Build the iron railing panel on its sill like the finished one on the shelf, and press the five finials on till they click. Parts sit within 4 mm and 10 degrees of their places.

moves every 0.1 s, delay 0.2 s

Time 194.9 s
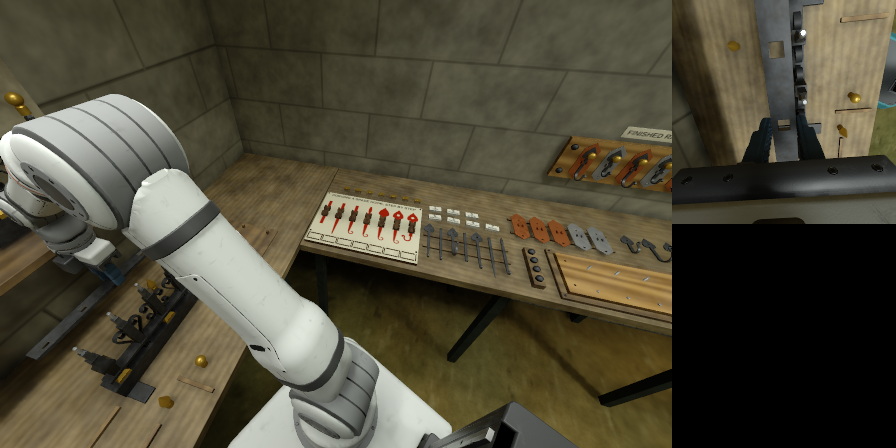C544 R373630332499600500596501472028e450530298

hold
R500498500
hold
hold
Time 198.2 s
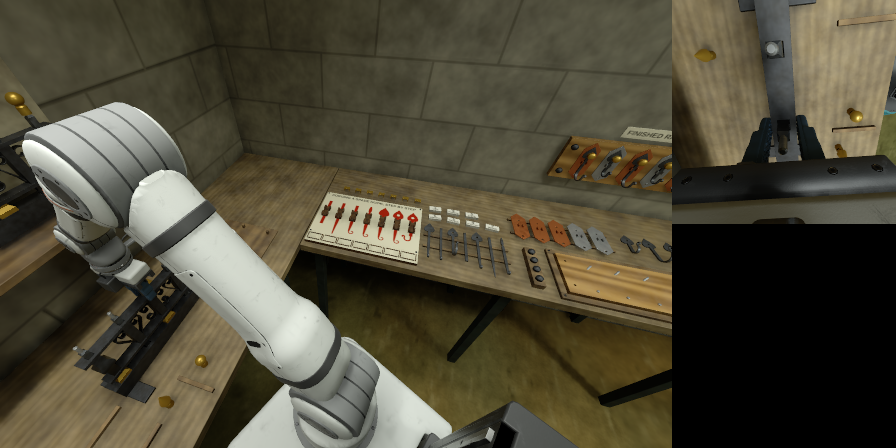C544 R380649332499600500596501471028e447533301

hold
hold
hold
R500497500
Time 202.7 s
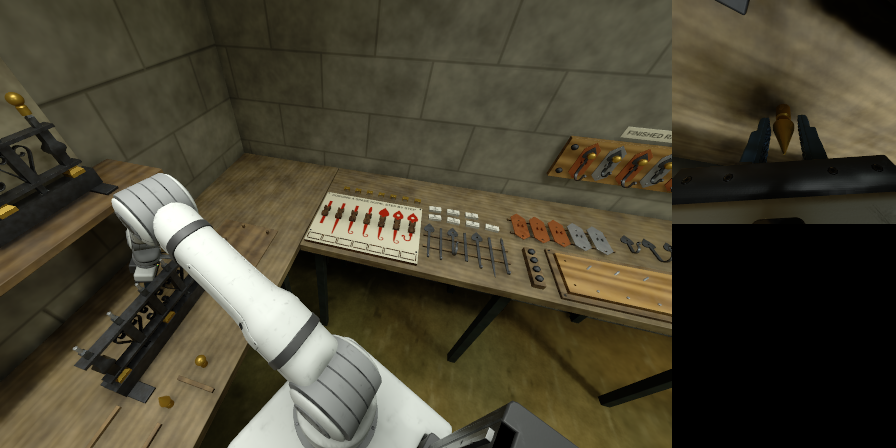C544 R350687362467594492525500403031e427570327

hold
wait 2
R501494500
R501486500
R502478500502498501500
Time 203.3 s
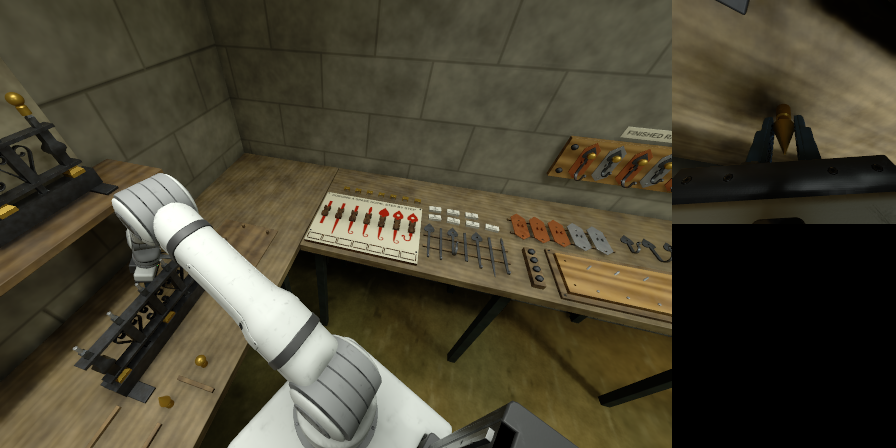C544 R350687362467594491525500403022e427571327

R504475501504495502500
R507476503508489503500
R510479505512482503500
R511479506515475502500
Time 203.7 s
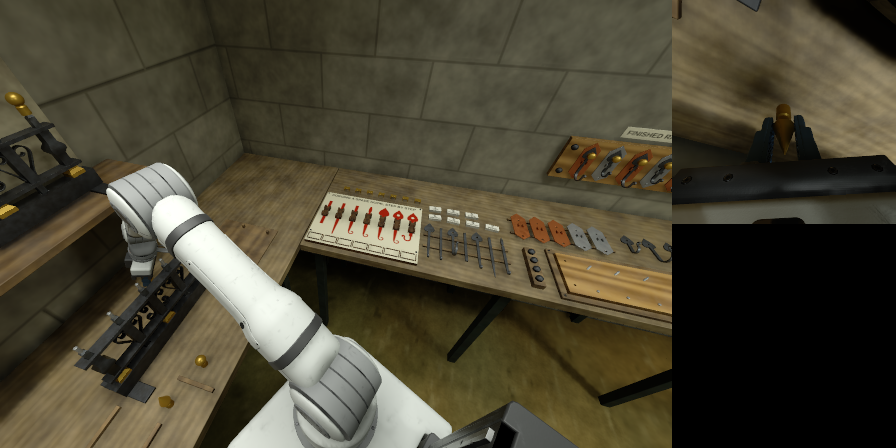C544 R351678363465594494530505405022e430565326

R511477506516470500500
R513474505515467498500
R515470503513468497500
R522462498506474497500
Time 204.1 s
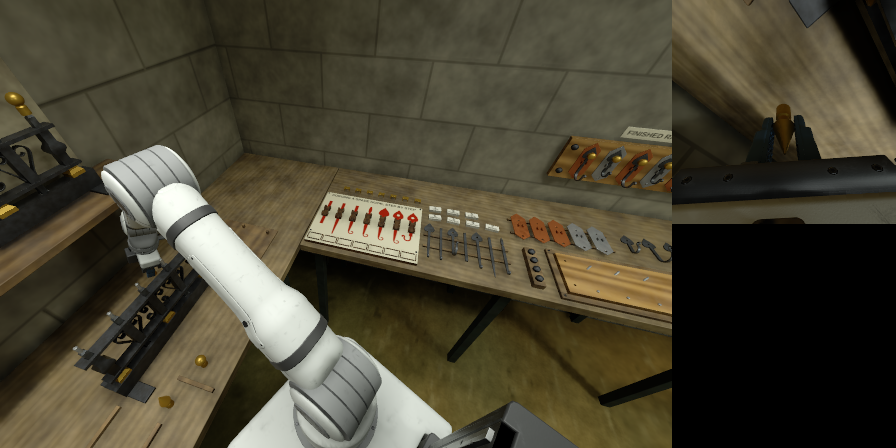C544 R355669365464593500563525427022e435556323

R529454493499481496500
R533447488493487495500
R534446484490490494500
R532447482489490492500
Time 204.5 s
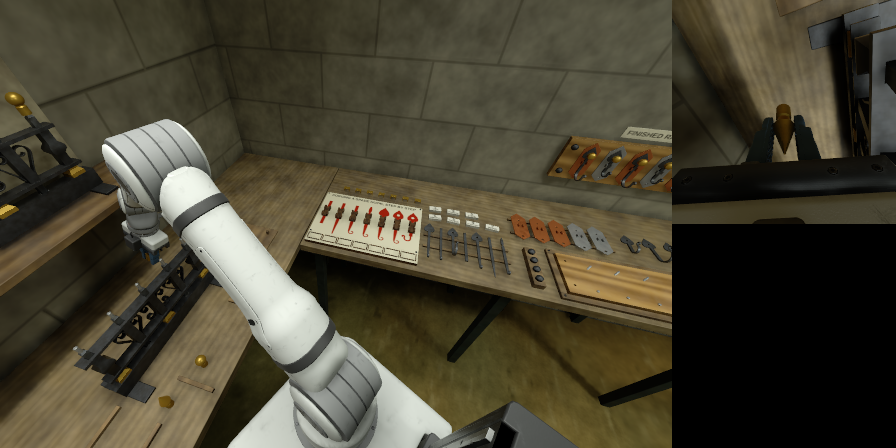C544 R366652364469595494586525455022e443545320

R530452482488489491500
R525464483489490491500
R520478485490493492500
R513493490494496494500
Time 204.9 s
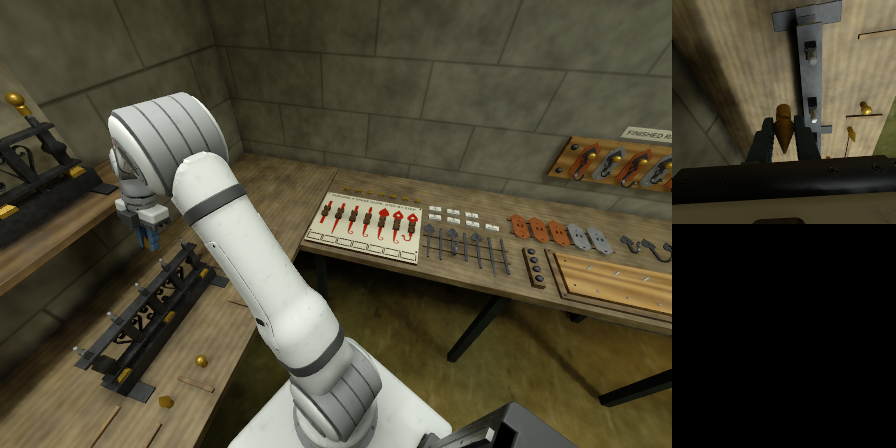C544 R379630357482595475594509467022e453536316

R506503496497498497500
R502505498
hold
hold
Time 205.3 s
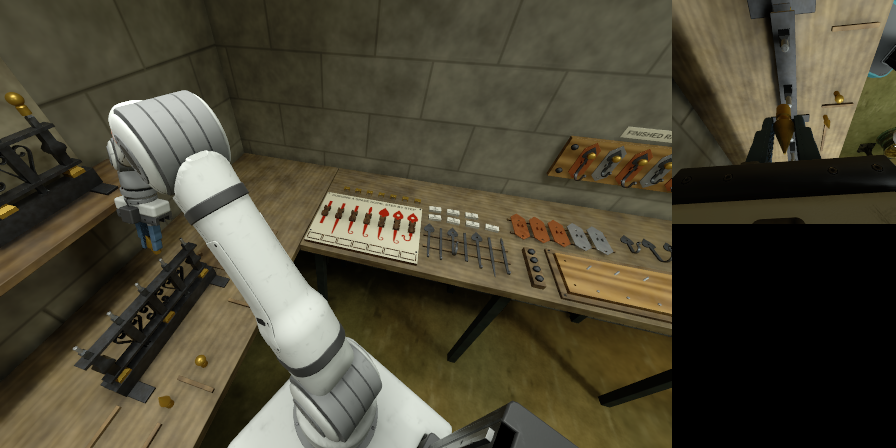C544 R384628353490594467596500472022e454535316

hold
R500501498
R502502495500500499500
R502504493499500499500
R502505493
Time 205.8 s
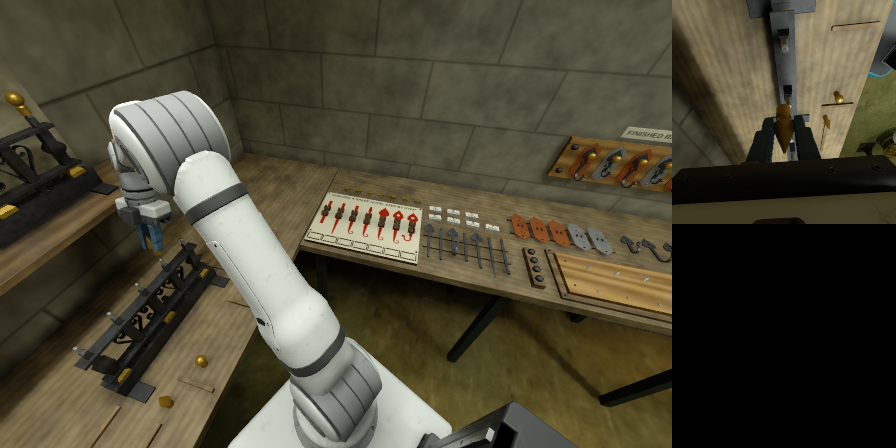C544 R384628353490594467596500472022e454535316

R501506496
R501506499
R501508500
R500510500
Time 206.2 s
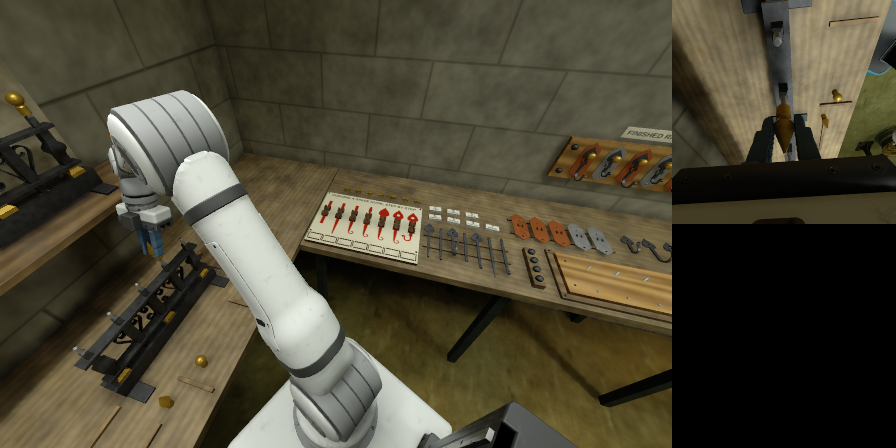C544 R384631350491594467596499472022e454535315

R500511499
R500510499
R500508500
R500506500
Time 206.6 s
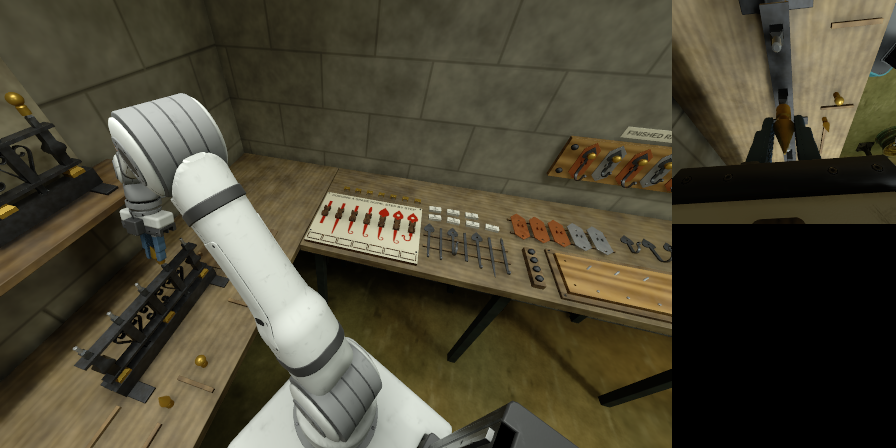C544 R385635350491594467596499472022e453536316

hold
hold
R500504500
R500503500500500499514
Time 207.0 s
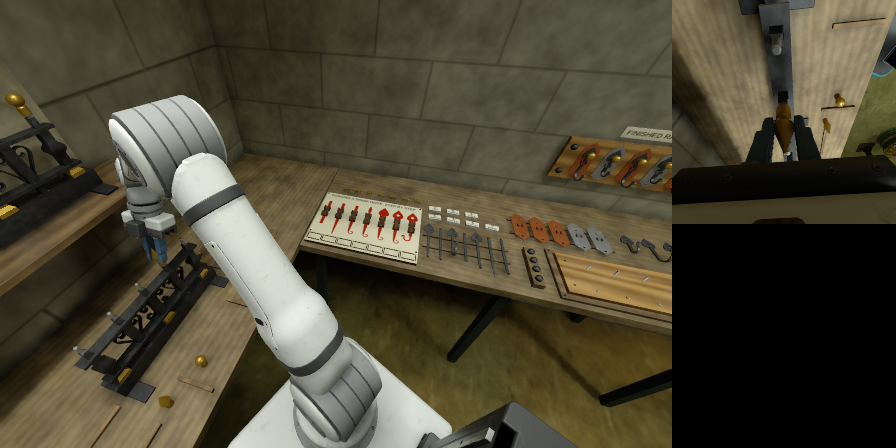C544 R384636350491594467596499472022e452537317

R500502500
hold
hold
R501498499
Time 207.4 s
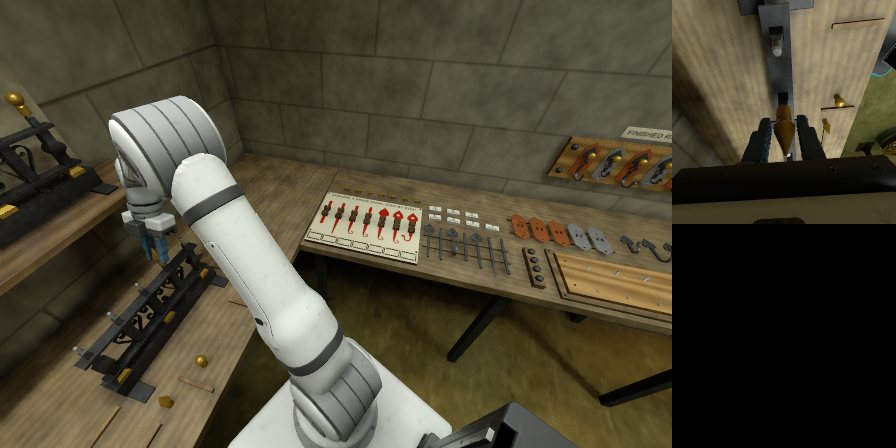C544 R384637350492594466596499472033e452537317

R500494500
R500486500
R500475500
R501468498500499500515
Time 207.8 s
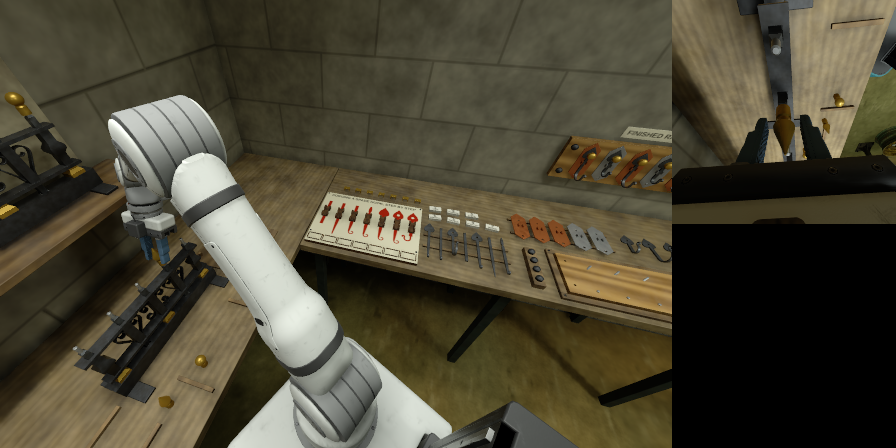C544 R385636350492594466596498472036e453537316

R500472492501497500500
R499480482502493501500
R500493466503486501500
R501503453505481500500
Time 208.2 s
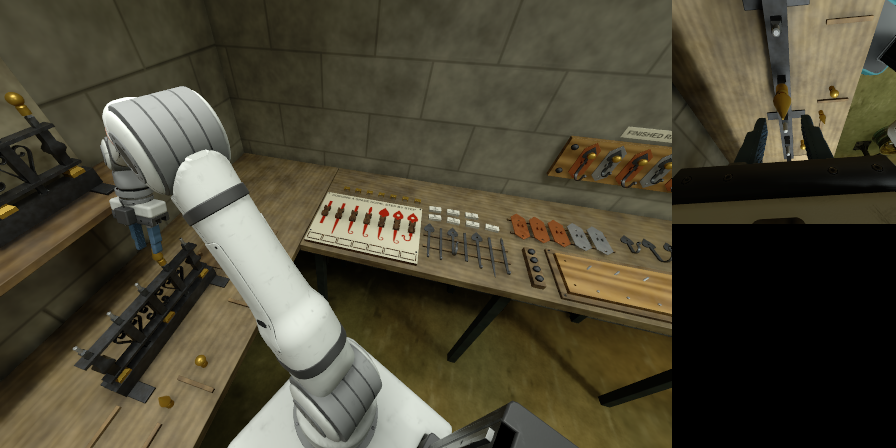C544 R384624349492594467596499474043e456533313

R501512443505477500500
R501517439505475501500
R502520440505474501500
R501521440504473501500
